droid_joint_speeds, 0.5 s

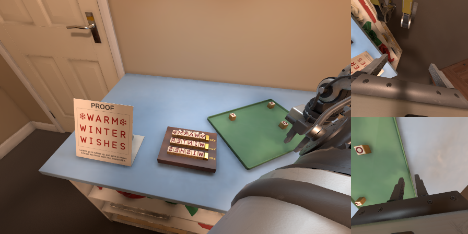R joints 9 131 -78 117 -50 24 72, 122 -546 60, 0 0 -100, -96 29 0, 28. L joints -21 132 46 133 -49 76 -118, 283 189 277, 0 0 -100, 0 100 0, 110. Torso joints 356. Base. Head -37 43. Camera 106 -50 474, 58 -44 -68, -61 -79 0

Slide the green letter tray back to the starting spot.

[-0.10, -0.15, 0.00, -0.07, -0.06, -0.13, 0.02, 0.75, 0.00, 0.00, 0.00, 0.00, 0.00, 0.00, 0.00, 0.00, 0.000, 0.000, 0.000, 0.000, 0.00, 0.00]
